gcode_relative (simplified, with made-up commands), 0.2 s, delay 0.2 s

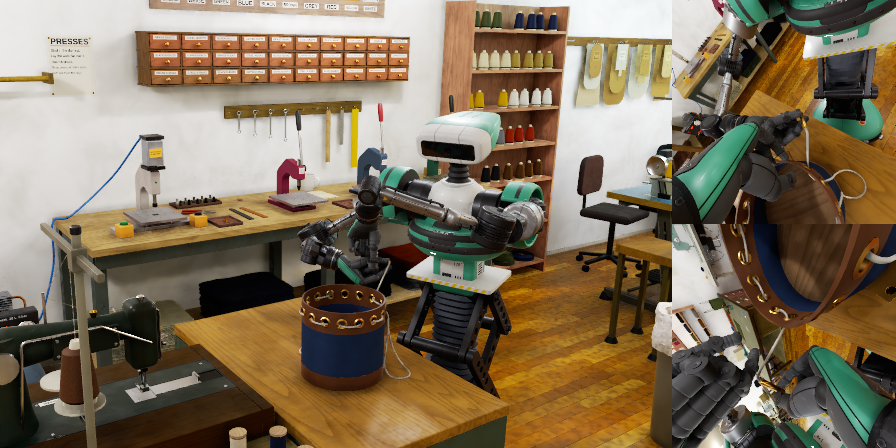R 352 -60 1101, -46 81 35, 22 49 -84, 0, tips 15 38 124, 16 56 125, 7 45 63, -10 42 56, -22 42 51. L 439 -57 1125, 16 20 -97, 72 65 26, 8, tips 15 -30 124, 16 -63 125, 6 -44 75, -10 -40 66, -21 -39 59. Base. Camera 2010 835 1708, -81 -52 -25, -54 84 2

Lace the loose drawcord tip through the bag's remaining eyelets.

T1 G91 G1 X11.8 Y-3.5 Z5.7 A-4.7 B-7.1 C8.8 S0.0
T2 G91 G1 X-7.0 Y-1.0 Z9.7 A1.0 B-3.1 C-10.4 S8.0
